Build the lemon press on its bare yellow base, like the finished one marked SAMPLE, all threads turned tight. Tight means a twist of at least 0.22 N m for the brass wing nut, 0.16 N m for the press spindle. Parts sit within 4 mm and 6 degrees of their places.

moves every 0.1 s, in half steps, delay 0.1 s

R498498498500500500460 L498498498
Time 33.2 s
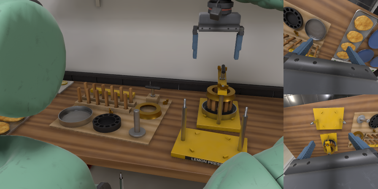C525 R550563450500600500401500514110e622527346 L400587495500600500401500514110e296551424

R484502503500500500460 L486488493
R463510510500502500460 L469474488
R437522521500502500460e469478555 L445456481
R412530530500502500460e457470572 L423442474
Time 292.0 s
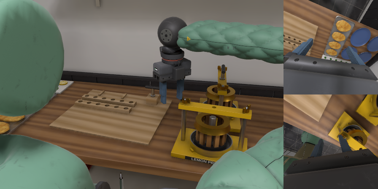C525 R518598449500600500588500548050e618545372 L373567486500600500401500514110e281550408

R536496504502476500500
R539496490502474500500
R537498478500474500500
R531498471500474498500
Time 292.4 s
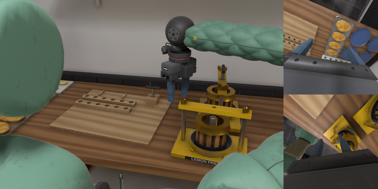C525 R525598450500600500575500566050e622549367 L373567486500600500401500514110e281550408

R526498465500474500500
R514498461500476500500
R502498462500476500500
R487498469500474500500e498498502
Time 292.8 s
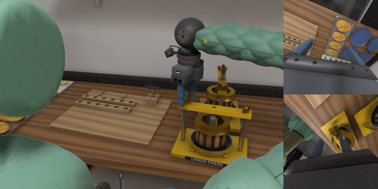C525 R530598443500600500561500580051e626552360 L373567486500600500401500514110e281550408

R477500479500474500500
R472498493500476500500
R472498503498474500500
R475498513498474500500
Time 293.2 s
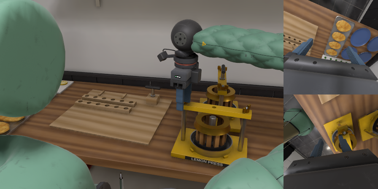C525 R525598440500600500544500590050e624551363 L374567486500600500401500514110e281550408

R483498519500476500500
R495498524502474500500
R509496528502474500500
R523496523500474500500e498504508
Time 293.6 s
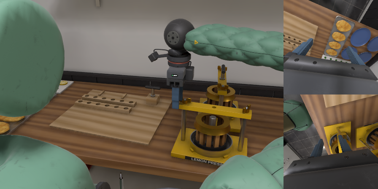C525 R522598444501600500528500596049e622551367 L373567486500600500401500514110e281550408

R533498516500476500500
R532498506500486500500
R526498499
R518498497
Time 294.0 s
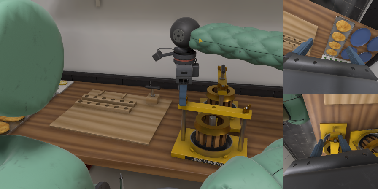C525 R528598448500600500512500599050e623552366 L373567486500600500401500514110e281550408

R510498498
R504500504
R500504510
R497508512
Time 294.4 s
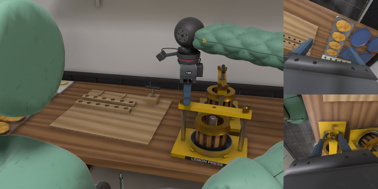C525 R530598449501600500512500599050e624553365 L373567486500600500401500514110e281550408

R498510510
hold
hold
R500496498502500500460
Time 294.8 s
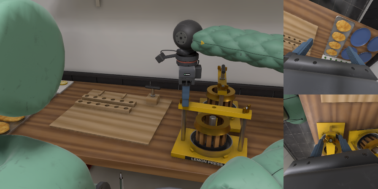C525 R530600451501600500512500599050e623553366 L373567486500600500401500514110e281550408

R500498498502500500460
R500498498500500500460
R500498498500500500466
hold
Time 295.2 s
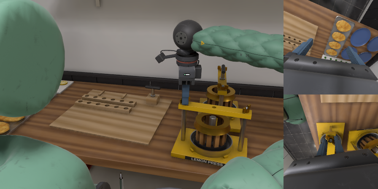C525 R530600451501600500512500599016e623553367 L373567486500600500401500514110e281550408

hold
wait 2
R500498498500540500500e496494508
R500498498500580502500
R500498498500592502500e494490506
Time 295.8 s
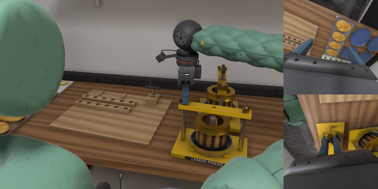C525 R530600451501600500524500597016e623553366 L373567486500600500401500514110e281550408

R500498498500596500500
R500498498500596500500
R500498498500590500500e494488508
R500498498500566500500
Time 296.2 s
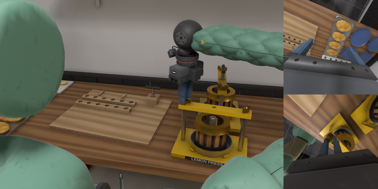C525 R530600451500600500586500550016e623550365 L373567486500600500401500514110e281550408

R500498498502542500500
R500498498502532500500
R500496498500530500500
R500496498500530500500
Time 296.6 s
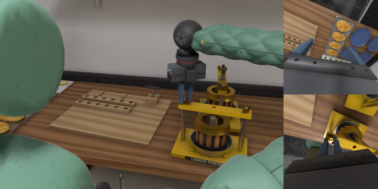C525 R530600451500600500598500522016e623549365 L373567486500600500401500514110e281550408

R500496498500530500500
R500496498500528500500e494492508
R500496498500528500500
R500496498500530500500
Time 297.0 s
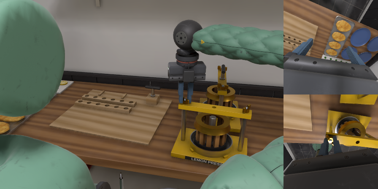C525 R530600451500600500600500497016e622547365 L373567486500600500401500514110e281550408

R500496498500530500500
R500496498500522500500
R500498498500496500500
hold
